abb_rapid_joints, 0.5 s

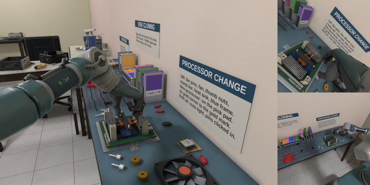R joints 74 66 -73 115 58 -66 45, 553 -218 107, 5 0 -100, 99 13 5, 35, tips 15 22 125, 24 72 126, 6 72 125, -10 41 66, -22 39 59. Torso joints 608. Base. Camera 371 -773 429, 34 86 -38, 93 -37 -1
MoveAbsJ [74.5,65.9,-73.1,115.1,58.0,-65.7,45.0], vmax, fine, tool0;
g_MoveTo 34.7;
Set_thumb [15.3,22.1,124.6];
Set_index [24.2,72.1,125.8];
Set_middle [6.2,71.6,125.3];
Set_ring [-9.9,40.6,65.6];
Set_little [-21.6,38.9,59.5];
Set_torso [607.6];
Set_base [0.0,0.0,0.0];

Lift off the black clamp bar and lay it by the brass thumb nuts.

MoveAbsJ [74.1,59.2,-73.7,116.6,48.8,-75.3,61.5], vmax, fine, tool0;
Set_thumb [15.4,22.0,124.6];
Set_middle [6.1,71.7,125.2];
Set_ring [-9.9,40.6,65.4];
Set_little [-21.4,38.8,59.6];
